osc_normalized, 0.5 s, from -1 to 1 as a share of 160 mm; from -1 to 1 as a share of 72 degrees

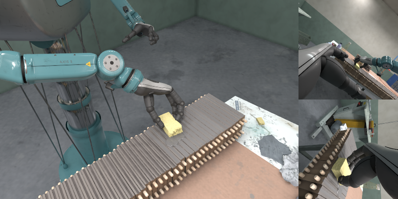R 458 -293 905, 36 -45 -82, 80 60 2, 30, tips 15 23 125, 21 68 125, 4 68 125. L 308 73 967, -23 -97 -7, -96 24 -12, 96, tips 15 12 123, 21 -106 124, 4 -106 125. Camera 515 -762 1377, -17 75 -64, 99 15 -9

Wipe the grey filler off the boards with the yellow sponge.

[0.150, -0.145, -0.051, 0.000, 0.000, 0.000, 0.43, 0.000, 0.000, 0.000, 0.000, 0.000, 0.000, 0.000, 0.000, 0.000, 0.000, 0.000, 0.000, 0.000, 0.000, 0.000, -1.00, 0.000, 0.000, 0.000, 0.000, 0.000, 0.000, 0.000, 0.000, 0.000]
